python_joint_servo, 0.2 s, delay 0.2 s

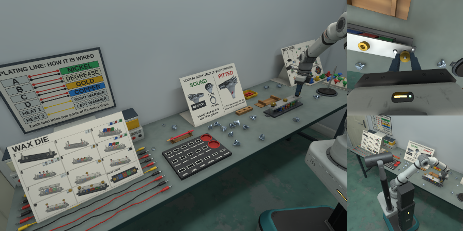R joints 102 40 91 0 49 -56, -68 -575 83, 0 0 -100, -72 -69 0, 27. Torso joints 466. Base. Camera 723 513 670, 1 -85 -53, -100 4 -9
arm.servo_j([1.788, 0.692, 1.592, -0.004, 0.856, -0.982])
arm.gripper.move(0.027)
torso.move(0.466)
base.move(0.000, 0.000, 0.000)

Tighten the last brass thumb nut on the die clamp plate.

arm.servo_j([1.786, 0.690, 1.597, -0.011, 0.849, -0.020])
arm.gripper.move(0.018)
